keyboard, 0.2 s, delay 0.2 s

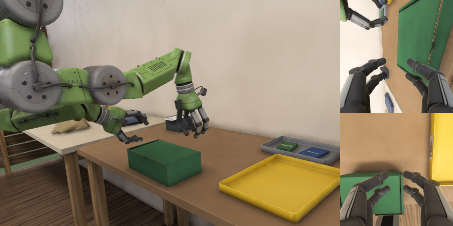R 71 254 914, 16 98 13, 63 0 -77, 30, tips 18 -23 146, 18 23 147, -18 23 146, -18 -23 147. L -128 245 946, 67 50 55, -38 87 -32, 45, tips 18 30 147, 18 -30 147, -18 -30 147, -18 30 146. Base. Camera 406, -1 20 98, 100 7 0

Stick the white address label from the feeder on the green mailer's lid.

R> x1 L> x1 B 29 23 -0.4
